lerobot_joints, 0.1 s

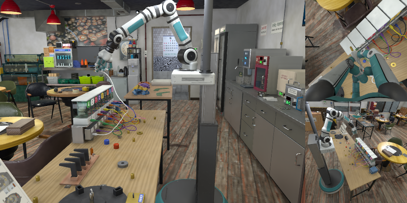R joints -26 20 104 -31 32 -125, 655 221 1296, 53 -4 -85, -85 8 -53, 39, tips 0 28 100, 14 -1 145, 16 22 108, -16 22 108, -13 -1 144. Torso joints 919. Base. Camera 93 1765 1418, 12 -97 -21, -99 -12 -1
{"j1.pos": -26.4, "j2.pos": 20.2, "j3.pos": 103.6, "j4.pos": -30.9, "j5.pos": 31.9, "j6.pos": -125.3, "grip.pos": 25, "thumb_x.pos": 0.0, "thumb_y.pos": 28.1, "thumb_z.pos": 100.0, "index_x.pos": 13.8, "index_y.pos": -1.4, "index_z.pos": 144.5, "middle_x.pos": 15.7, "middle_y.pos": 22.0, "middle_z.pos": 108.2, "ring_x.pos": -16.2, "ring_y.pos": 21.7, "ring_z.pos": 108.0, "little_x.pos": -12.8, "little_y.pos": -1.5, "little_z.pos": 144.1, "t1.pos": 918.7, "forward.pos": 0.0, "left.pos": 0.0, "turn_left.pos": 0.0}

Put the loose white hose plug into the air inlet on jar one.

{"j1.pos": -23.9, "j2.pos": 20.6, "j3.pos": 105.1, "j4.pos": -32.9, "j5.pos": 30.8, "j6.pos": -123.4, "grip.pos": 24, "thumb_x.pos": 0.0, "thumb_y.pos": 28.0, "thumb_z.pos": 100.1, "index_x.pos": -3.1, "index_y.pos": 0.8, "index_z.pos": 135.0, "middle_x.pos": 15.3, "middle_y.pos": 22.0, "middle_z.pos": 108.9, "ring_x.pos": -16.1, "ring_y.pos": 22.1, "ring_z.pos": 108.3, "little_x.pos": 3.4, "little_y.pos": -0.2, "little_z.pos": 134.3, "t1.pos": 918.7, "forward.pos": 0.0, "left.pos": 0.0, "turn_left.pos": 0.0}
